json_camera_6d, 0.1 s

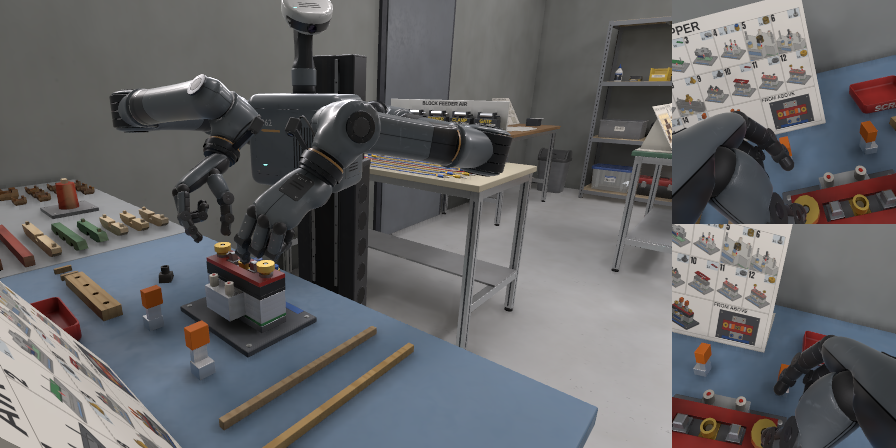R -215 11 731, 25 97 0, -82 21 -53, 20, tips 17 21 124, 26 71 125, 6 44 75, -13 40 66. L -108 41 633, -30 80 52, 53 -31 79, 20, tips 16 -21 123, 26 -72 125, 6 -44 75, -13 -41 66. Base. Camera 375, 0 -95 -30
{"right": {"position": [-0.215, 0.011, 0.731], "rotation": [0.516, -0.136, -0.846, -0.819, 0.211, -0.533], "gripper": 0.020, "thumb": [0.017, 0.021, 0.124], "index": [0.026, 0.071, 0.125], "middle": [0.006, 0.044, 0.075], "ring": [-0.013, 0.040, 0.066]}, "left": {"position": [-0.108, 0.041, 0.633], "rotation": [-0.792, -0.512, 0.332, 0.531, -0.309, 0.789], "gripper": 0.020, "thumb": [0.016, -0.021, 0.123], "index": [0.026, -0.072, 0.125], "middle": [0.006, -0.044, 0.075], "ring": [-0.013, -0.041, 0.066]}, "base": [0.000, 0.000, 0.000]}

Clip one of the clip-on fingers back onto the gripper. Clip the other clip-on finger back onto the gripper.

{"right": {"position": [-0.249, 0.023, 0.718], "rotation": [0.516, -0.176, -0.838, -0.807, 0.230, -0.544], "gripper": 0.020, "thumb": [0.017, 0.021, 0.123], "index": [0.026, 0.071, 0.125], "middle": [0.006, 0.044, 0.075], "ring": [-0.013, 0.041, 0.066]}, "left": {"position": [-0.123, 0.061, 0.600], "rotation": [-0.775, -0.545, 0.319, 0.542, -0.314, 0.779], "gripper": 0.021, "thumb": [0.016, -0.021, 0.123], "index": [0.026, -0.072, 0.125], "middle": [0.006, -0.044, 0.075], "ring": [-0.013, -0.041, 0.066]}, "base": [0.000, 0.000, 0.000]}
